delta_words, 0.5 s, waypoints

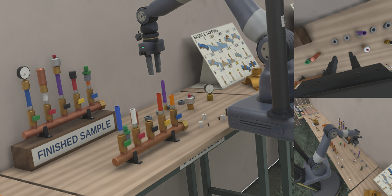R -15 366 1926, 0 100 -1, 62 1 79, 38. Base. Camera 562, -3 24 97, 99 13 0

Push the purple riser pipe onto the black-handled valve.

R right 25 down 28 away 98 tipaway 0 B500500500
